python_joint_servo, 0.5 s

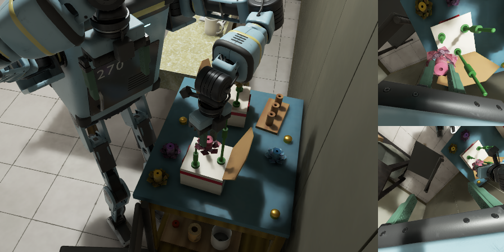R joints 143 33 -85 88 -56 115 -116, 395 -174 559, 0 0 -100, 0 100 0, 110. L joints 117 19 -102 98 102 -81 75, 443 44 252, 0 -1 -100, 2 100 -1, 27. Torso joints 491. Base. Camera 918 -437 1055, -51 44 -74, 64 77 1
right.servo_j([2.491, 0.574, -1.486, 1.532, -0.972, 2.008, -2.019])
right.gripper.move(0.110)
left.servo_j([2.047, 0.337, -1.782, 1.707, 1.779, -1.406, 1.313])
left.gripper.move(0.027)
torso.move(0.491)
base.move(0.000, 0.000, 0.000)

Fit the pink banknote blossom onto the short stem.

right.servo_j([2.491, 0.573, -1.486, 1.530, -0.973, 2.008, -2.020])
left.servo_j([2.039, 0.348, -1.789, 1.863, 1.729, -1.370, 1.460])
left.gripper.move(0.023)
